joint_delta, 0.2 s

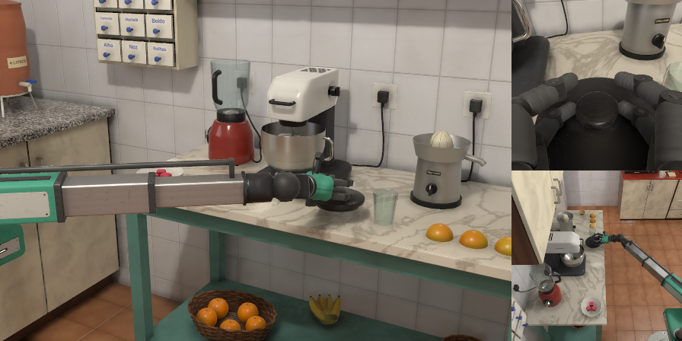R joints -36 186 191 68 -44 16, 790 739 93, 20 95 -26, 98 -20 0, 37, tips 19 -27 147, 18 26 147, -18 30 147, -18 -31 148. Torso joints 627. Camera 1345 -744 658, -46 83 -31, 88 48 0

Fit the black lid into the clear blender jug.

R500500500500500500501t500500500i500500500m500484496r500516496 T528
